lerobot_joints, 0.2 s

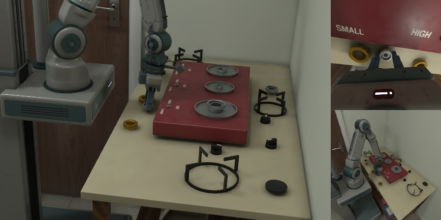R joints -32 27 -26 144 29 21 -35, 328 32 846, -12 -4 -99, 25 -97 1, 35. Torso joints 521. Base. Camera 597 -1652 1627, -11 90 -42, 99 14 3
{"j1.pos": -31.7, "j2.pos": 26.6, "j3.pos": -26.2, "j4.pos": 144.1, "j5.pos": 28.7, "j6.pos": 21.4, "j7.pos": -34.8, "grip.pos": 32, "t1.pos": 521.5, "forward.pos": 0.0, "left.pos": 0.0, "turn_left.pos": 0.0}

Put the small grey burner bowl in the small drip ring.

{"j1.pos": -32.1, "j2.pos": 26.3, "j3.pos": -26.6, "j4.pos": 144.1, "j5.pos": 28.4, "j6.pos": 21.7, "j7.pos": -34.4, "grip.pos": 23, "t1.pos": 521.5, "forward.pos": 0.1, "left.pos": 0.0, "turn_left.pos": 0.0}
